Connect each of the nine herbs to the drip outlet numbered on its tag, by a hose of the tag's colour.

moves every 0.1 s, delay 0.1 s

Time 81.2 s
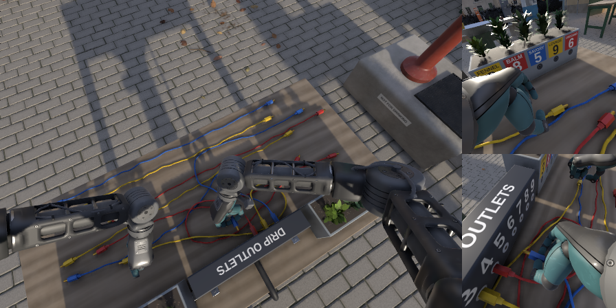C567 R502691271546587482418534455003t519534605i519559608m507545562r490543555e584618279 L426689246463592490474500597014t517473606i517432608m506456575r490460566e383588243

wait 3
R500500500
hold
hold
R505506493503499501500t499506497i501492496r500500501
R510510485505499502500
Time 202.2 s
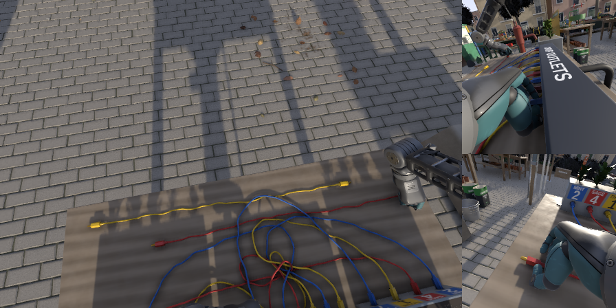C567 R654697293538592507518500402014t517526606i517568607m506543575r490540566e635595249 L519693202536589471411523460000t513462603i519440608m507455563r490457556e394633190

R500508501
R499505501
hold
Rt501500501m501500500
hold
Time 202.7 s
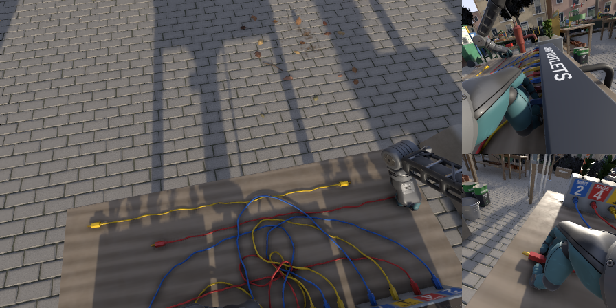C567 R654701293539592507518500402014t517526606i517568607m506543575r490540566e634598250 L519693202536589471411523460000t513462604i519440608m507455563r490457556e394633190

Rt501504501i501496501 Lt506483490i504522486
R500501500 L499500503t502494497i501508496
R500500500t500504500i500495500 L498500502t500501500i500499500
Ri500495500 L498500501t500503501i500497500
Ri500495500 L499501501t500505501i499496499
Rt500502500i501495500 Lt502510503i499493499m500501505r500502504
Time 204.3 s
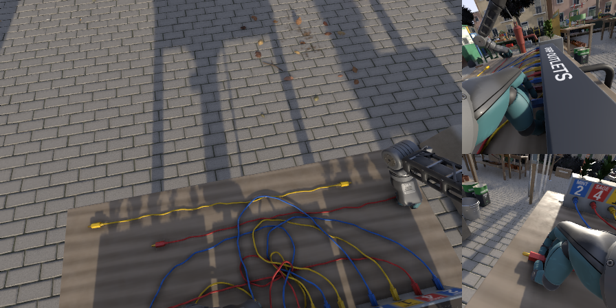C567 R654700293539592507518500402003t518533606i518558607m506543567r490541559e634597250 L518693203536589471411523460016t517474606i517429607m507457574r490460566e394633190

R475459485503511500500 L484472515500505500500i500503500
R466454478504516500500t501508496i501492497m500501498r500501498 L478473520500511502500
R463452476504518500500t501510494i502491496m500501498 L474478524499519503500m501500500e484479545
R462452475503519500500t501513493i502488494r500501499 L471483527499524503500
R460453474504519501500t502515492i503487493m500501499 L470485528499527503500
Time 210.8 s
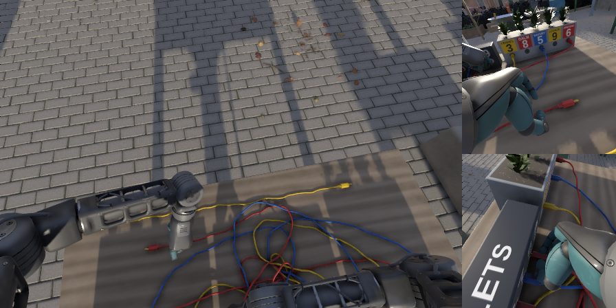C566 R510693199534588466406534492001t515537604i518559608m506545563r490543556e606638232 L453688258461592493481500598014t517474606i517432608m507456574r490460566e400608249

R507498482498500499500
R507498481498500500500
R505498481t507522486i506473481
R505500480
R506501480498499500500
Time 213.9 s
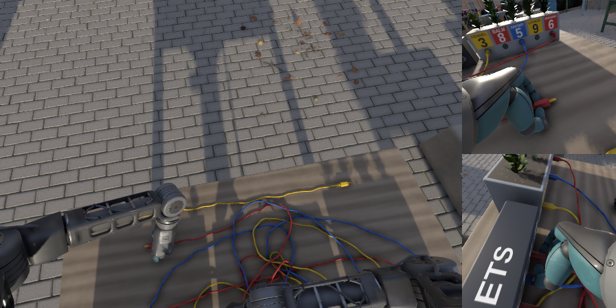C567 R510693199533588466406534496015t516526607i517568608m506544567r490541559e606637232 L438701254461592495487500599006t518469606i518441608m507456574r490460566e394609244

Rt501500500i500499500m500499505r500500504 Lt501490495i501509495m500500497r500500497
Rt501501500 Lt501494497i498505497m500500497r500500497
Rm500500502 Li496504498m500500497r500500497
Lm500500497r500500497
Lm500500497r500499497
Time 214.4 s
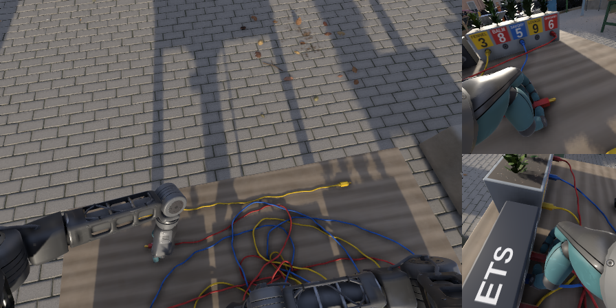C567 R510693199533588465406534496014t517526607i517568608m507543573r490540566e606637232 L438701254461592495487500599003t518467606i519442606m507456569r490460561e394609244

Rm499500501
R498495502 L501494499m500500497r500499498
R495487505 L504483499500499500500
R495478513500498501500 L506473494500493500500i501506498m500500497r500499498
R499472522500495501500 L508467485500483500500
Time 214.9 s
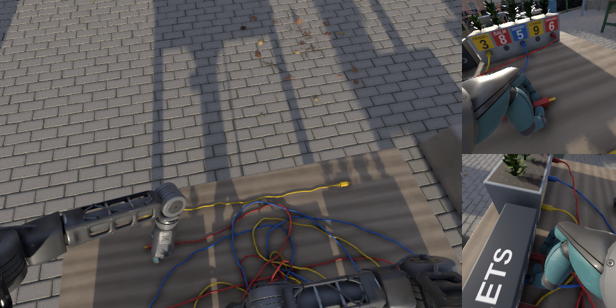C567 R509690200533588465406534496014t517527607i517568608m506543574r490540566e605638233 L438698254461592495487500599003t518467606i518441606m507456565r490458557e393608244

R511473533499489502500m501500500 L509467477500475500500t501494496m500499499r500499499
R527479542498481503500 L510469474500472500500t501492495i502509496
R540484549498476504500 L511474474500472500500t501491494i502510495e474487474
R544486551498475504500 L511480473500472500500t501489493i502512494
R543488550497475504500 L509487472500472500500t501487492i502513493
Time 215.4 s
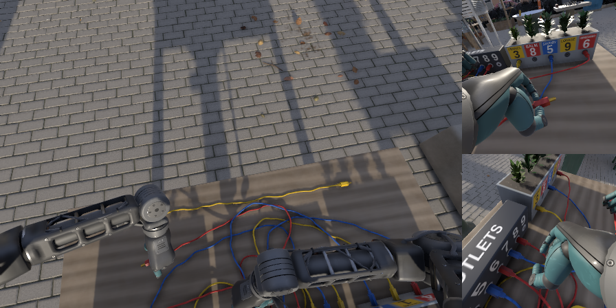C567 R518679218537589472408529473014t517527607i517568608m507543574r490540566e612629246 L443682243467592481449500586003t518467606i519442607m507455563r490457556e381602233

R543491550497474504500 L508493472499471500500t502485491i503514492
R544494551496474504500 L509497472499471500500t501489494i502510495m500500499
R545496551496474503500 L510500473500472500500t501494496i501506497r500499499
R545499551495473502500 L509503472500472500500t501496497i501505499
R544500551495473502500 L508505472500472500500i500505498
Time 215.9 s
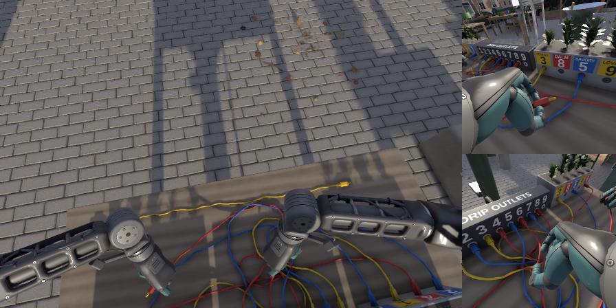C567 R541674244539591485428520434014t517527607i517568608m507543574r490540566e624610255 L448678228480592467414500551003t518466606i519442607m507455562r490457556e371597216

R544502551495474502500 L508508472500472500500t501495496i501507497
R544504551496474502500 L509511473501473500500t500496497i500506497r500501501
R544509551496474502500 L509513473501474500500
R543514551495474501500 L508513474501474500500t500494496i501508497m500500501
R543518550495474500500 L507515476500478500500t501492495i502510495
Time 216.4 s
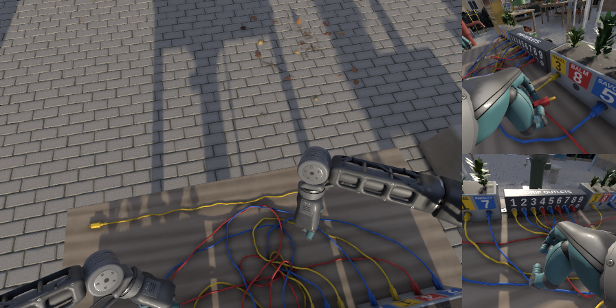C567 R564676271539592495464511407014t517527607i517568608m507543574r490540566e626604259 L453683214498593462400500505003t519466606i518441607m507455562r490457556e366591198

R542521549496474500500 L506518478500485500500t501490494i502511494
R542523549496475499500 L504516484500492500500t501491495i502510495
R542524550496475499500 L502509491t500496497i501505498m500500499r500499499
R532519539496480499500
R517510520499488499500 Li501506498
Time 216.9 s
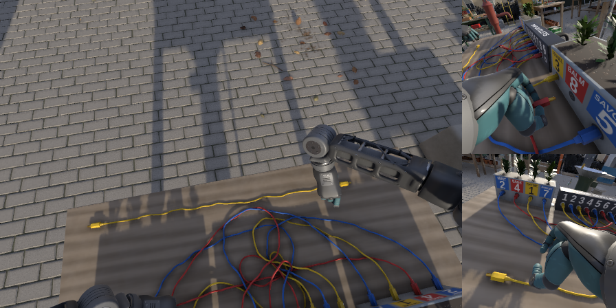C567 R586686296538592503506501400014t517527607i517568608m507543574r490540566e620605266 L456690204507593463402500481003t518466605i518441607m507455563r490457556e365590191

hold
R500501499501499500500
hold
hold
hold
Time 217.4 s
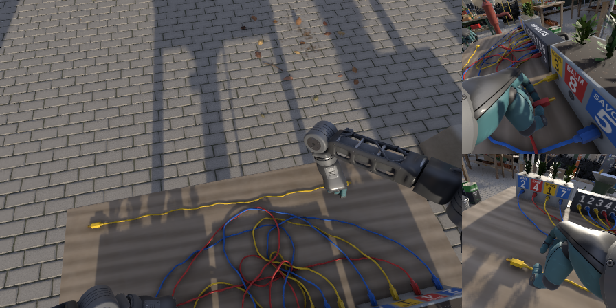C567 R590689301538592506516500401014t517527607i517568608m507543574r490540566e618605267 L456690204507593463402500482003t518466605i518441608m507455562r490456555e365590191

hold
hold
L501505492503497500500
L503509484505496500500
L504508479504496500500t500495497i501507497m500500501r500501501
L504504483t501496497
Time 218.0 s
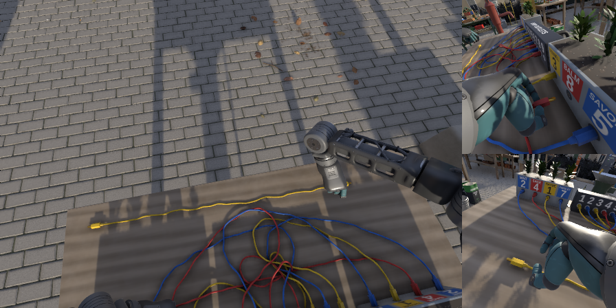C567 R590689301538592506516500401014t517527607i517568608m507543574r490540566e618605267 L457692202508594466402500479003t518466605i518441608m507455562r490456555e365590189

L502501488501499501500
L501500490
L502499491500500500500
L502499492
L501500495
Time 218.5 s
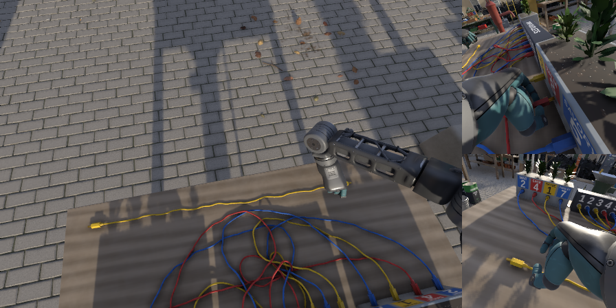C567 R590689301538592506516500401014t517527607i517568608m507543574r490540566e618605267 L458693195508595469403500477003t519466605i518441607m507455563r490457556e365590187

Lt501494497i502508496
L501500496499501500500t501492496i502510495
L501500497t501490495i502511494
Lt502489494i502513493
L500501496500499500500t503484491i504517490
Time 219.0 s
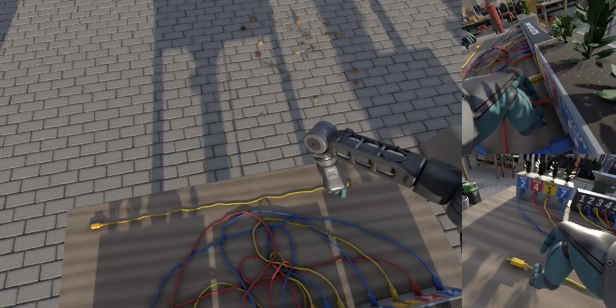C567 R590689302538592506516500401014t517527607i517568608m507543574r490540566e618605267 L458693194508594468403501478003t518466605i518441607m507455563r490457556e366590187

L499501494499497500500t504479486i505521485
L499502490499494500500t504478485i505521485
L500502488498494500500t504475484i506524484
L500501487498495500500
L500501481497494500500
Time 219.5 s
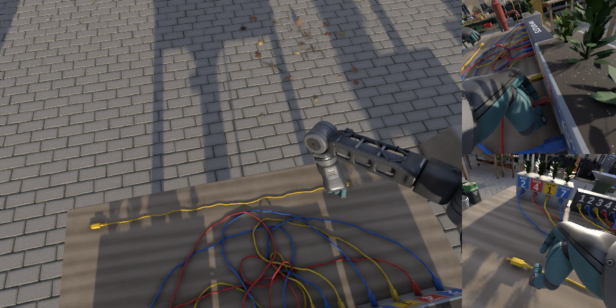C567 R590689302538592506516500401014t517527607i517568608m507543574r490540566e618605267 L458694193510594468404500471001t517465604i518442607m507455563r490457556e365589185

L500502474497491501500
L499501474497493501500t505477485i506525482
L499501477
L498502481497499500500
L497503481t508480488
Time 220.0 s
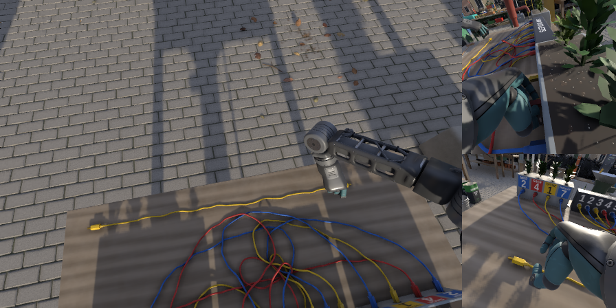C566 R590688302538592507516500401014t517527607i517568608m507543574r490540566e618605266 L458694190513594468408500461000t512462603i518440608m507455563r490457556e365587182

L498504480498499501500
L499504480t509480488i507528481
L500502480
L500501480498500500500
hold
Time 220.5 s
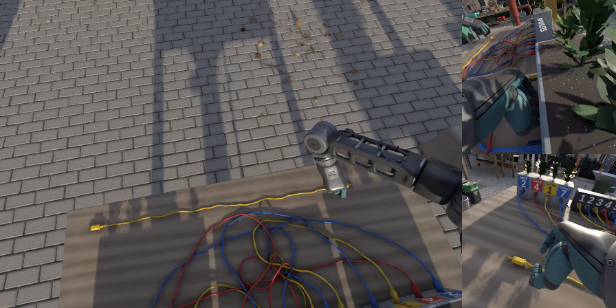C566 R590688302538592507516501401014t517527607i517568608m507543574r490540566e618605266 L458694189514594467409499459000t511461602i518440608m507455563r490457556e365588182

hold
R511510496 L499501494499500500500
R521518499500499500500 L499500506500500500500
R525522499 L499500507
R519520502500499499500 L499500506
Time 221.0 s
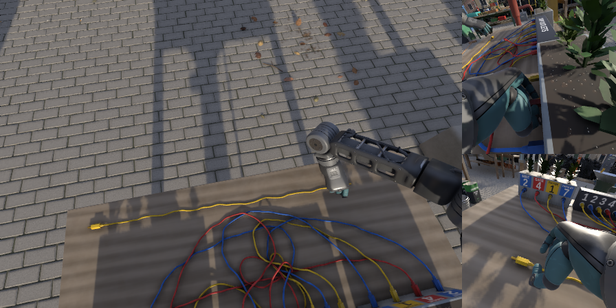C567 R594692302538592506516500401014t517527607i517568608m507543574r490540566e619605266 L458694190514593466409499459000t512462603i518440608m507455563r490457556e365587183

R511518502e496503502 Lt508478486i506527479
R505517501
R502512502
R501508502
R499504501
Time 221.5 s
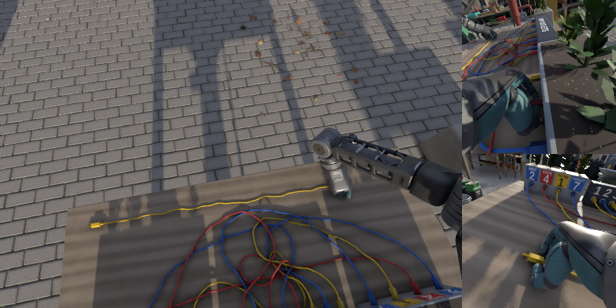C567 R600701303539592507517500401014t517527607i517568608m507543574r490540566e617607267 L458694191514593467409499459000t513462603i519441609m507455563r490457556e365587183

hold
Rt500499500
hold
Rt500504501i501496501 Lt506482490i504522485
R500501501t500504501 L499500504t502494497i501509496
R500500501i500496500 L499500503t500501500i500499500
Rt499503500i500495500 L499500502t500503500i500497500
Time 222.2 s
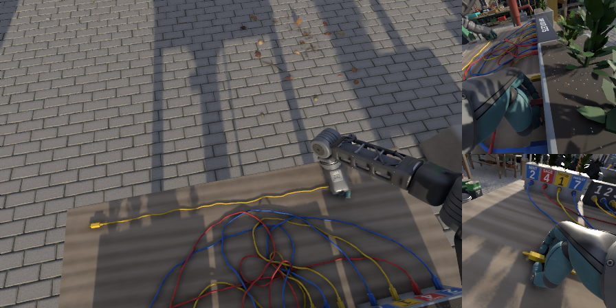C567 R600701303539592507517500401009t518530606i518565608m507543574r490540566e617608267 L458693191514593467409499459000t513463603i519441609m507455563r490457556e365587183

Ri500495500 L500500501t500505500i500496499
Rt499502500i500495500 L500500500t501511503i499492498m500501505r500502504
Rt500500499i500498499 Lt503509503m500501506r500503506
R499501499t501508496i502492496m500500497r500501498 Lt503504502i499497499m500500506r500502506
Rt502515492i503486491r500500497 Lm499500506r500500506
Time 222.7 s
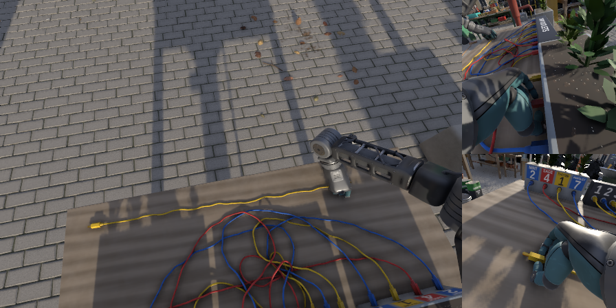C567 R600701303539592507517500401006t518531606i518560608m507543574r490540566e617608267 L458694191514593467409500459015t515474606i518431608m507456568r490460561e365587183

Rt501512494i502489494m500500497r500500497 Lm499500505r500500504
Rt501508497i501493498m500500497r500500497 Lt501500500m500500502
Ri500494499m500500497r500500497 Lm500500502r500500501
R500498500m500500497r500500497 L500499501m500500503
R498488499t501509495i501491496m500500497r500501497 L499492503
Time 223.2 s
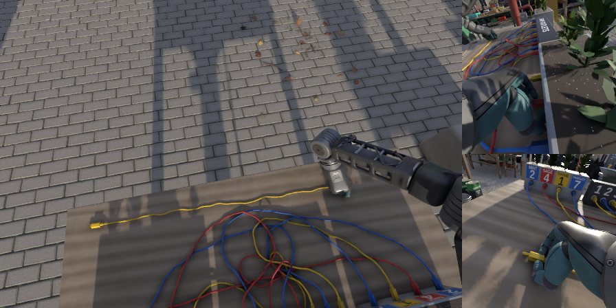C567 R600701303539592507517500401003t518533606i518558607m507543569r490540560e617608267 L458693191514593467409500459014t517474606i518432607m506456573r490460566e365587183

R495475495500502500500t501508495i502492496m500500497r500501497 L497483508
R493461482502507501500t500507496i501493497m500500497 L492474515500503500500
R491452468503513500500m500500497r500501498 L487470522500508499500m500500499
R491448458503517500500t501509495i501491496m500501498 L481474530500516499500
R489447455503519500500t501511494i502490495r500501499 L475481536500523499500
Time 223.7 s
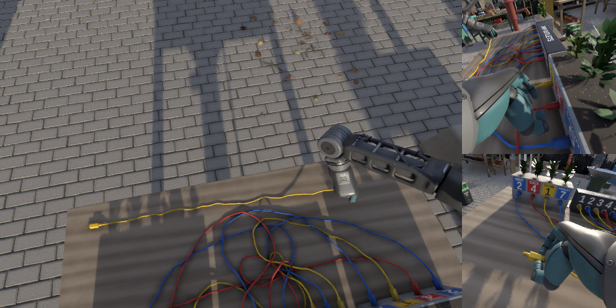C567 R596684294540592505505503400003t518533606i518558607m507543564r490542556e625601262 L454683198512594467406500466014t517474606i518432607m506456575r490460566e364579181

R489447455504519500500t502513493i503488494m500501499 L471485540499527499500
R486450455504519500500t502515492i503487493 L470487541499528499500
R474459455503520500500t502516490i501485491r500501500 L470489540499528500500e500514527
R461471456503522500500t504517490 L470492540499528500500e501515533
R448488461503521499500t504519489i501483490 L469495540499528500500
